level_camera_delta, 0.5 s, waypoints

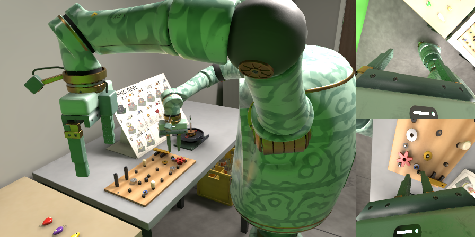R -40 607 1159, 0 100 0, -100 0 -6, 26. L -158 270 511, 0 100 0, 17 0 99, 110. Base. Camera 670, -1 38 92, 100 4 0

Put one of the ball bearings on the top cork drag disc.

R496508491500495500500 L500500501 B500500500
